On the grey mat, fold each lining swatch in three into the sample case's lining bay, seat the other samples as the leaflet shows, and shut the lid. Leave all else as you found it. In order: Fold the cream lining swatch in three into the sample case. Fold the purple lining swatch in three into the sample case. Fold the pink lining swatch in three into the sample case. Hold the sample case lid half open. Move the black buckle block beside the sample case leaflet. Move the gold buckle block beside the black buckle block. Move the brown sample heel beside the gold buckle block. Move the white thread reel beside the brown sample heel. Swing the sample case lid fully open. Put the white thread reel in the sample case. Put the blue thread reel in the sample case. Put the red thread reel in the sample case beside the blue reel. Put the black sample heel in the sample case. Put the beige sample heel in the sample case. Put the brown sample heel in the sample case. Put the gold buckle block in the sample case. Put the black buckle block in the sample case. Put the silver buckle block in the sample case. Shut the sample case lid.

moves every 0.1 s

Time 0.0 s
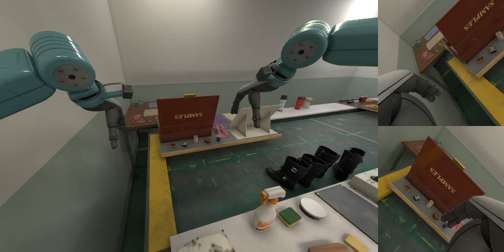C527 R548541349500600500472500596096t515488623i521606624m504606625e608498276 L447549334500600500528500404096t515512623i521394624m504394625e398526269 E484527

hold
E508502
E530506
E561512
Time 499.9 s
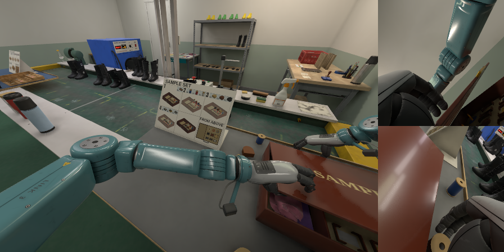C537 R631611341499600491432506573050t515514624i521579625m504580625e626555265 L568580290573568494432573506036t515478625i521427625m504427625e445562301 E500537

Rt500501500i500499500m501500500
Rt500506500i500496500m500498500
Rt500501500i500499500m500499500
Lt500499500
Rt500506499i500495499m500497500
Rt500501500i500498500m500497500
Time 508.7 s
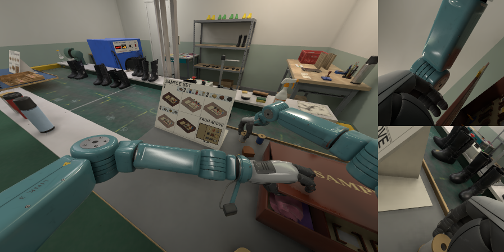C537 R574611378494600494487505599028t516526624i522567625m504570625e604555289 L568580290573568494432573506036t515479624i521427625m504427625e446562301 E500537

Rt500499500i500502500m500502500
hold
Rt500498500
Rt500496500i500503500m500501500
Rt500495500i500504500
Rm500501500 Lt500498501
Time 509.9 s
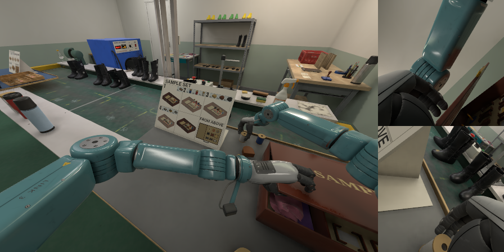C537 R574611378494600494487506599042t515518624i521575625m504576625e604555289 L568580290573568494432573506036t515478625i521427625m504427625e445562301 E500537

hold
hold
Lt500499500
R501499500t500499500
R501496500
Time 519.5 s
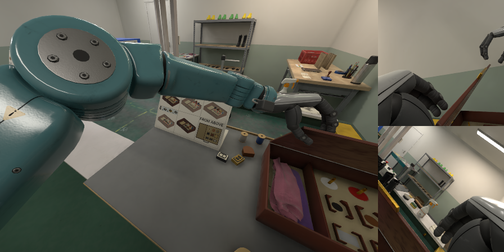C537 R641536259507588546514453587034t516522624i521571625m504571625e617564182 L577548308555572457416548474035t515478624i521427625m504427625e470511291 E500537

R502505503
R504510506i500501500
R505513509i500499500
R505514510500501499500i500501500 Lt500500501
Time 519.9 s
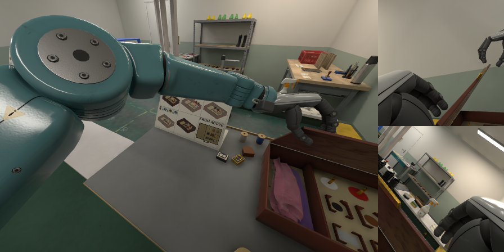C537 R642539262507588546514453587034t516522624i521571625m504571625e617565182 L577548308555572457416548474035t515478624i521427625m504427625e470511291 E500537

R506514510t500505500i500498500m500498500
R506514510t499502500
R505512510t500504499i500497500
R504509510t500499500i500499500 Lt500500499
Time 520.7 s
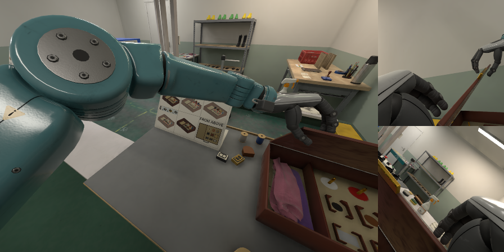C537 R646547270508588546514453587028t515525624i521569625m504569625e617567183 L577548308555572457416548474037t515479624i521427625m504427625e470511291 E500537

R502499504t500504500i500498500m500498500 Lt501499500
R501500503t500499500i500500501m500499500
R501500502m500499500
Rm500501500
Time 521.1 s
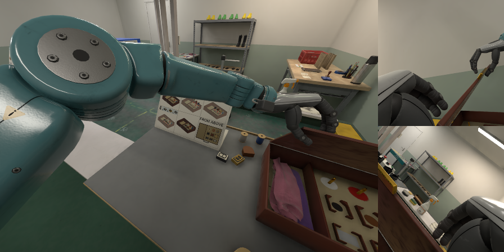C537 R647546271508588546514453587027t515525624i521568626m504567625e618567184 L577548308555572457416548474037t515479624i521427625m504427625e470511291 E500537

Ri500500499m500501500
Rt499501500 Lt500498500
Lt500499500
L498500501
R499500499501500501500 L496499502e495501503
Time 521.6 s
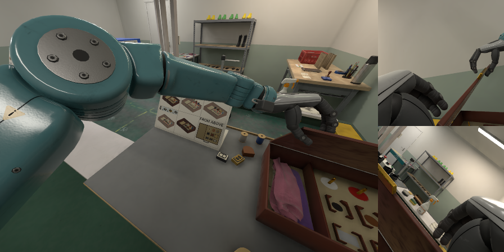C537 R647546271508588546514453587028t515525625i521568625m504568625e618567184 L577548308555572457416548474036t516479624i521427625m504427625e470511291 E500537

L494499504e493502504
Rt500502500 L493500504t500501500i500499500m500499500e493503505
L492500504e493501504
L491500505t500502500i500499500m500498500e492501504
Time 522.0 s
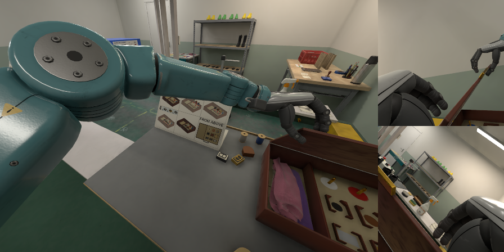C537 R646547271507588547515453587028t515525625i521568625m504568625e618567184 L574548309555572457416548474037t516479624i521427625m504427625e466512292 E500537

L490500505i500499500m500499500e491502505
Re501502503 L489500505t500502500i500499500m500499500e490503505
L488499507e487503505
R500499501t500503499 L487500507i500499500m500499500e488504506
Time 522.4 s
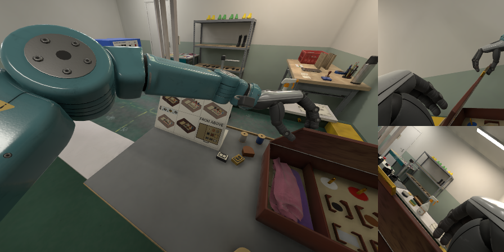C537 R646546271507588547515452587028t515525625i521568625m504568625e618568184 L569548312555572457416548474040t515481624i521426625m504426625e462513295 E500537

R501498502500501500500 L485500507501500500500e484504506
R502496504 L484500507503498500500e481502506
R503494506499501500500 L481500508506495500500e477494503
R503493507499501500500 L479500507509493500500
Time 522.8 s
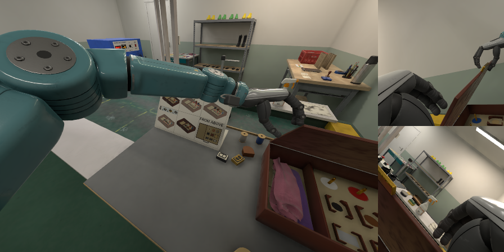C537 R647545272508588546516453587027t515525624i521568625m504568625e619566185 L562548315556574463417549473041t515481624i521425625m504425625e453513296 E500537

R503493508499502500500 L476500506510492499500
R504492510499502500500 L473500506511492499500
R505491511499502500500 L470501506511492500500
R506491512499502500500 L469502505511492500500
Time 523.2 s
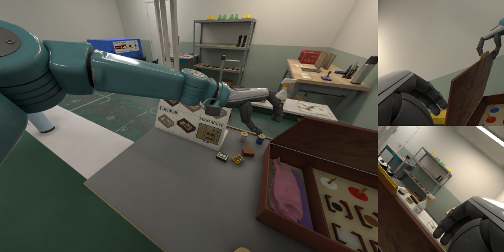C537 R649542276509589545518454587028t515525624i521568625m504568625e623562188 L551549319560578482421555471041t515481624i521425625m504425625e438510296 E500537

R506491512499503500500 L467502505511491499500
R507491513t501503499 L466503505510491499500
R507491515499502500500 L466503505511492499500
R508490516499503500500 L466503505511492499500
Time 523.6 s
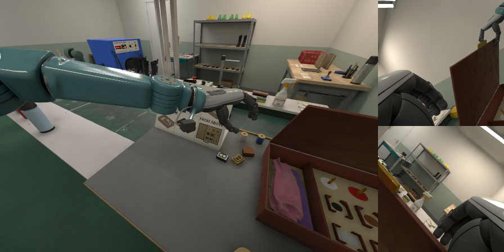C537 R652538282510590543521456587027t515526624i521568625m504568625e627557193 L537550321563578503426561471041t515481624i521425625m504425625e421513295 E500537

R508491517499503500500 L467503505511491500500
R508491517499503500500t500503500 L468504505510491500500
R509492517499503500500e509491518 L470504505508492500500
R509492518499503500500t500502500 L471505506504492502500
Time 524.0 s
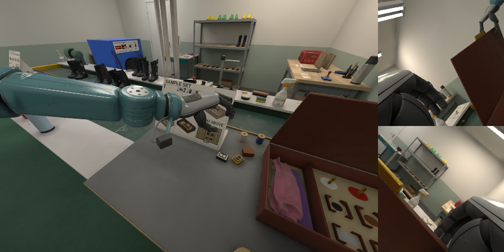C537 R656534289511591541525458587026t515527624i521568625m504568625e631551199 L522551324561575523430566471041t515481624i521425625m504425625e407518291 E500537

R509493519499503500500 L473505507501493503500
R510494519499504500500t500501500 L474505507498493504500
R510495519499504500500 L473506506497493504500
R510495520499503500500 L474507506497494504500
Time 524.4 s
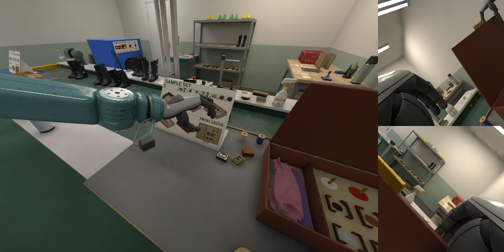C537 R660531297513591539530459586026t515527624i521568625m504568625e634547207 L510553327555579529431562462041t515481624i521425625m504425625e400515285 E500537

R509496520499503500500 L475508506497494504500
R509497520499503500500t500501500 L476508506497493504500
R510497519499503500500 L476509506498493504500e493490488
R510498518499503500500t499500500 L477509506498494504500e493490488
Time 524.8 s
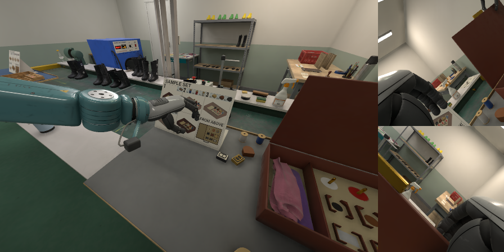C537 R664530305514592536534461586026t515527624i521568625m504568625e636543215 L499557330547583531432556453041t515481624i521425625m504425625e395511279 E500537

R509499518499503500500 L478510505497494504500e494491489
R509500518499503500500 L479510505497494504500e493494490
R508500517499503501500 L480510505498494503500e495496492
R508501516 L480510505498495503500
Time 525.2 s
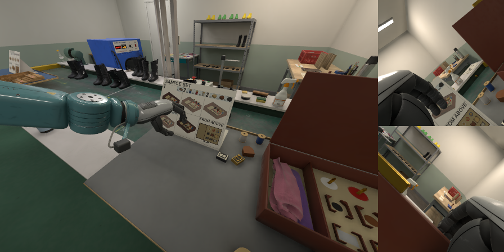C537 R668530313514593534538463585026t514526624i521568625m504568625e637540223 L490562332541586531434551445041t515481624i521425625m504425625e392509275 E500537

R508501515499502500500t501500500 L481510504498495503500
R507501514499502500500t501499500 L483510504498495503500
R506501513499502500500 L484510504498495503500
R506502512499502500500 L484509504498496503500
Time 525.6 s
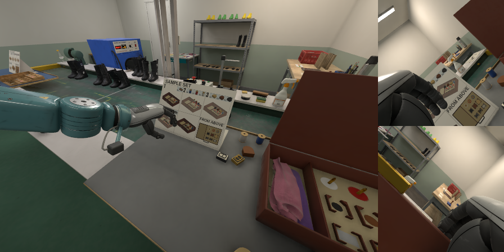C537 R671530319515594532540465584027t515526624i521568625m504568625e637538229 L482566334535588532436547439041t515481624i521425625m504425625e390508272 E500537

R505502510500502500500 L485509503498496503500
R505502509500502500500 L487508503499496503500
R504501507 L489507502499496502500
R503501506500501500500 L490507502499497502500
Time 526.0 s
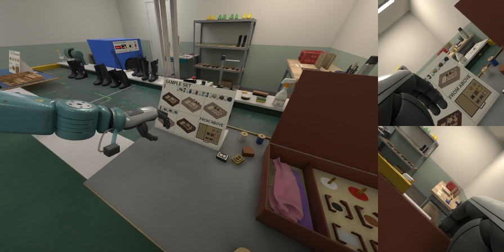C537 R673531323515594531543465584027t515526624i521568625m504568625e637538233 L476570335530590531438543435041t515481624i521425625m504425625e389508270 E500537

L493505501
L498501501
R500500500
hold
hold
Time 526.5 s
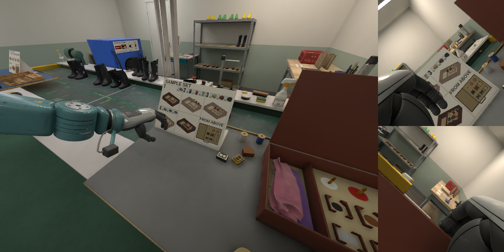C537 R673531324515594531543465583027t515526624i521568625m504568625e637537234 L474571335528591531438542434041t515481624i521425625m504425625e389508270 E500537

R501495501
R501490502i500501500
R501488503
R501487503t500499500m500501500
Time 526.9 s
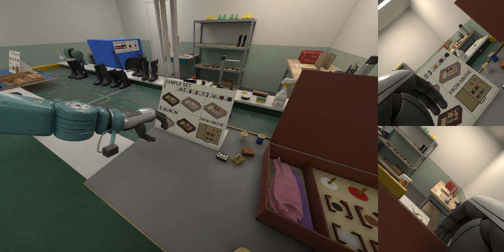C537 R674528324515594531543465583028t515526624i521568625m504568625e636536237 L474571335528591531438542434041t515481624i521425625m504425625e389507270 E500537

R502487502499500500500
R501486502
R500487502
R500487501t500499500i500501500m500501500
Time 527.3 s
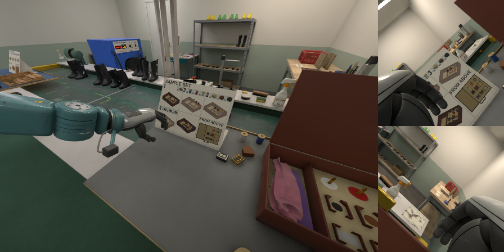C537 R674522325515594530543466584029t515525624i521569625m504569625e635533242 L474571335528591531438542434041t515481624i521425625m504425625e389507270 E500537

R501488501
R501489501t500499500i500501500m500501500
R500490500
R499492500
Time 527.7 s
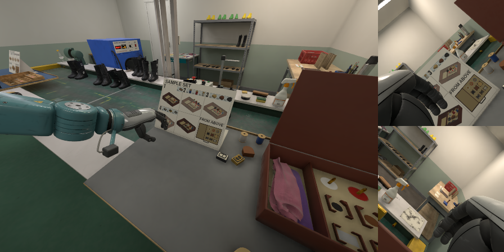C537 R674517325515594530543466584031t515524624i521570625m504570625e634531246 L474571335528591531438542434041t515481624i521425625m504425625e389507270 E500537

R497494498499501500500
R495495496498501500500
R490495493498500500500
R486495491
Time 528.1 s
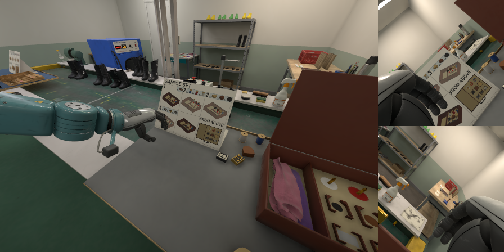C537 R672515324515595528543468584031t515524624i521570625m504570625e634530246 L474571335528591531438542434041t515481624i521425625m504425625e389507270 E500537

R490497493499500501500
hold
hold
hold
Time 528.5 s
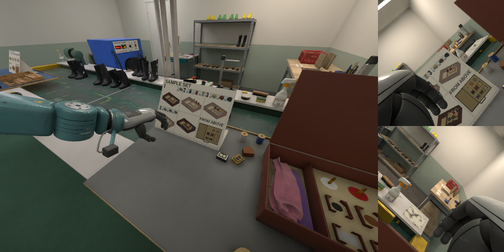C537 R669514322515595528544469584031t515524624i521570625m504570625e634530246 L474571335528591531438542434041t515481624i521425625m504425625e389507270 E500537

R489499493
R478497487499499501500
R473497485498499501500
R473498487498500501500t500499500i500501500
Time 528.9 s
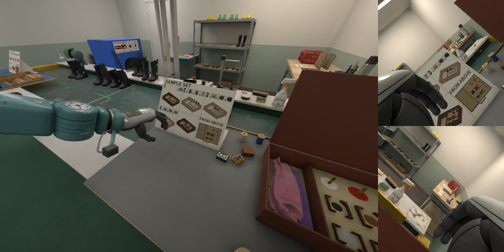C537 R662513318514595527543470585031t515524624i521570625m504570625e635532242 L474571335528591531438542434041t515481624i521425625m504425625e389507270 E500537

R474500490498500502500
R475501493497500502500m500501500
R473504497497499502500t500499500
R470508500497498501500t500499500i500501500m500501500
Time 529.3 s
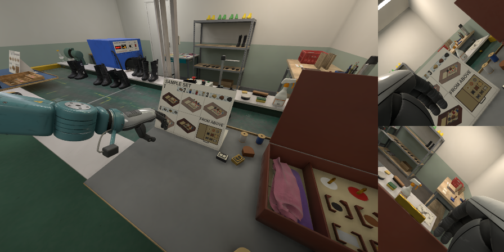C537 R650514314512596524544474586033t515523624i521571625m504571625e635532241 L474571335528591531438542434041t515481624i521425625m504425625e389507270 E500537

R468514501498498501500m500501500
R466518502498499502500t500499500i500501500m500501500
R463521504497499502500
R461524506497498502500t500498500i500501500m500501500
